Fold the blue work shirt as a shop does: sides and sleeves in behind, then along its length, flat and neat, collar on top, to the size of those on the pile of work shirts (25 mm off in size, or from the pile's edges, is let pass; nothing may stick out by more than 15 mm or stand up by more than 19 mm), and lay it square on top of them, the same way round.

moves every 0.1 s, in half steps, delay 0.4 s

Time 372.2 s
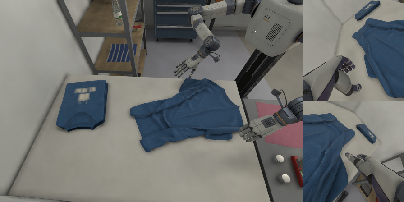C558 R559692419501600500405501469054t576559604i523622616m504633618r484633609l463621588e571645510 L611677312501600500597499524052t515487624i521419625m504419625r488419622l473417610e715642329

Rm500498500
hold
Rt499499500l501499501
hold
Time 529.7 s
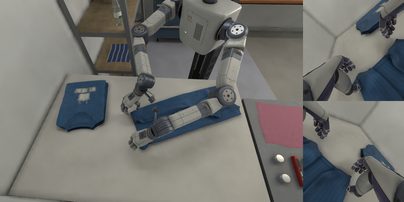C558 R467702354497600499412497453050t515514624i521580626m504579625r487580622l472582609e480641449 L481702308495600499599506515050t515486625i521421625m504420625r487421621l473418609e580656347

R503516496e510522500 L502514498500502498500
L502508500
hold
hold
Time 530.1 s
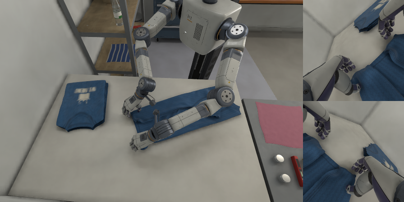C558 R467707353497600499412497453050t515514624i521580626m504579625r487580622l472582609e482644448 L482707308496600500599504514050t515486625i521421625m504421625r487421621l473418609e580657348

hold
R500502500
R500504500 L500504500
R500506500 L500506500
R500506500 L500508500
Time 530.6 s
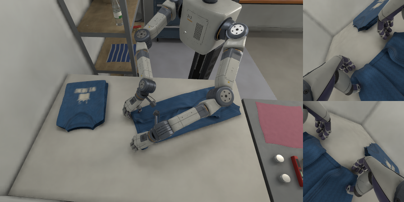C558 R468708353497600498412497453050t515514624i521580626m504579625r487580622l472582609e483647448 L482708308496600500599504514050t515486625i521421625m504420625r487421621l473418609e579658348

R500508500 L500508500
R500508500 L500508500
L500510500
Rt500500501
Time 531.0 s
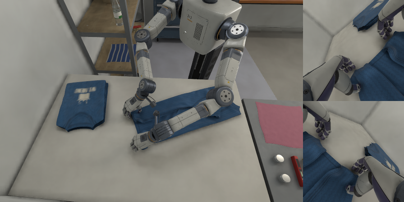C558 R468709353497600498412497453050t515514624i521580626m504579625r487580622l472582609e484647448 L482709308496600500599504514050t515485625i521421625m504420625r487421621l473418609e579658349

R498506500
R498508500
Rt499500500 Lt500501499
hold
Lt500502500
hold
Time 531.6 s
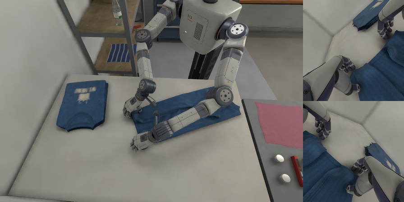C558 R468709353497600498412497453050t515515625i521580626m504579625r487580622l472582609e484648448 L482709308497600500599503514049t515485624i521421625m504420625r487421621l473418609e579658349

Lt501502501
Rt500505500i500495500m500495500r500495500l500496500 Lt501496501i500504501m500505500r500505500l500506500
hold
Ri500494500m500495500r500495500l500496500 Lt500495500i500505500m500505500r500505500l500506500
Rt500505500i500494500m500495500r500495500l500496500 L498510498t500495500i500506500m500505500r500505500l500506500
Ri500494500m500495500r500495500l500496500 Li500506500m500505500l500506500
Rt500505500i500494500m500495500r500495500l500496500 Lt500499500i500506500m500505500r500504500l500505500
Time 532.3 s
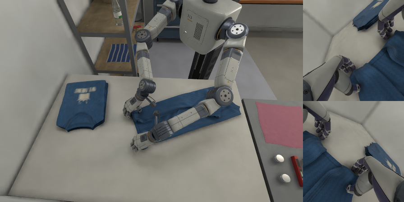C558 R468709353498600498412497453046t515516625i521577626m504577625r487577622l472580609e484648448 L482709308497600500599503514046t515484624i521423626m504423625r487423621l473422609e579658349

Rt500505500i500494500m500495500r500495500l500496500 Lt500501500i500506500m500505500r500504500l500505500
Rt500506500i500494500m500495500r500495500l500495500 Li500506500m500505500r500504500l500505500
Rt500506500i500494500m500495500r500495500l500495500 L498510500i500506500m500505500r500504500l500505500
Rt500507500i500494500m500495500r500495500l500495500 Li500506500m500505500r500504500l500504500
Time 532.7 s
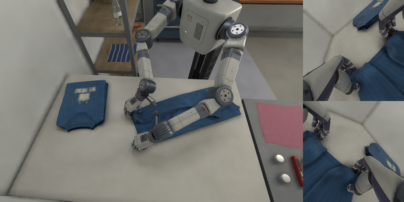C558 R468709353498600498412497453036t515519625i521569626m504570625r487571622l472575609e484648448 L482709308497600500599503514037t515482624i521430626m504430625r487429621l473429609e579658349

Rt500507500i500493500m500495500r500495500l500494500 Li500506500m500505500r500504500l500504500
Rt501508500i500493500m500495500r500495500l501494500 L498512498i500507500m500505500r500504500l500504500
Rt501508499i500493499m500495500r500495500l501494500 Li500507499m500505500r500504500l500504500
Rt501509499i500492499m500495500r500495500l500494500 Li500507499m500505500r500504500l500504500
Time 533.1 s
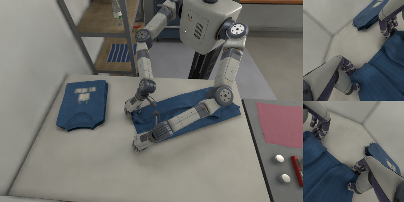C558 R468709353498600498412497453024t514523625i521561626m504563625r487564622l472568609e484648448 L482709308497600500599503514030t514483624i521438626m504437625r487435621l472436609e579658349

R496510497t500508499i500493499m500495500r500495500l500494500 Li500506499m500505500r500504500l500504500
Ri500494499m500494500r500495500l500494500 L500510500i500505500m500505500r500504500l500504500
Rt500501500m500494500r500494500l500494500 Li500504499m500505500r500504500l500504500
Rm500493499r500494500l500494500 Li500504499m500506500r500505500l500504500
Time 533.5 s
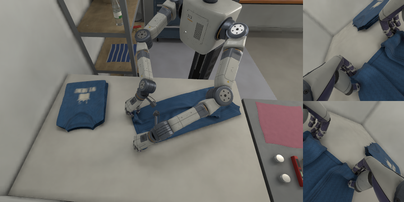C558 R468709353497600498412497453010t515530625i521553626m504557626r487557622l472560610e484648448 L482709308497600500599503514023t515483624i521447625m504443625r487440621l472441609e578658349

Rt501507498i499497499m500497498r500494500l500495500 L498512498m500506499r500505500l500505500
Rt503523492i498489495m501494496 Lt501483498i499504499m500503498r500508500l500505500
R498508500t505537484i498482491m501490494 Lt503467492i498512495m501506496
R498508500t506542478i498478488m501488493 Lt505455483i497519490m501510494
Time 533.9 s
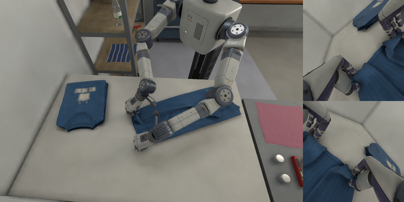C558 R468709353497600498412497453005t514531625i521549625m504553627r487551622l472553610e484648448 L482709308497600500599503514018t514483624i521452625m504448626r487444621l472446609e579658349

Rt506541479 L498510500t505461483i498518490m501512495
Rt506540479
Ri497477488m502488494 Lt505462483
R498510500t506540479 Lt505462482
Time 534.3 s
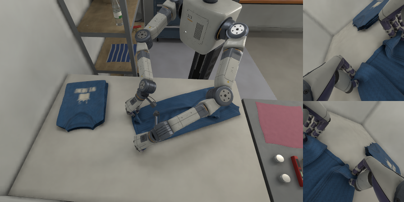C558 R468710353497600498412497453000t514535624i520549625m503551625r487547622l472549610e484648448 L482710308497600500599503514001t515471623i520456623m505453624r487453621l472451609e578658349

Lt505462482
Rm500487493 L500512500m501509494
hold
Lt505462481
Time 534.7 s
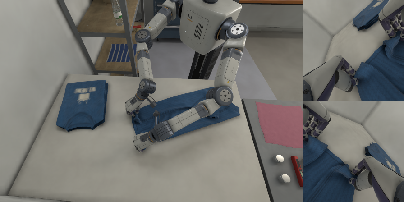C558 R468710353497600498412497453000t515535624i522549625m505552626r487547622l472549610e484648448 L482710308496600500599504514000t515468623i521455624m504455625r487453621l472451609e578658349

L498512500
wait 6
R496508499
hold
hold
R496504499500500502500 L496506499
R494498499 L494500499500500502500t505462482
R492492498499500504500 L492494498499500504500
R490484498 L491488496501500504500
